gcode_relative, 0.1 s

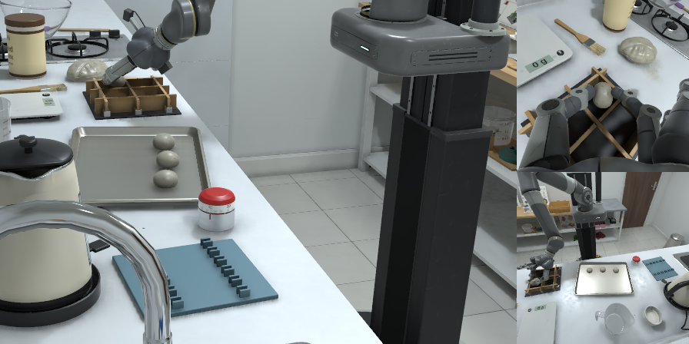R 545 -419 65, 46 -64 -62, -76 -64 10, 28, tips 0 -26 176, 30 125 157, 0 25 179, -30 125 157. Camera 1006 1550 643, -36 -85 -38, -93 38 4

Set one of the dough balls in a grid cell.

G91 G1 X0.0 Y0.2 Z-2.8 A0.0 B0.0 C0.0 S24.0
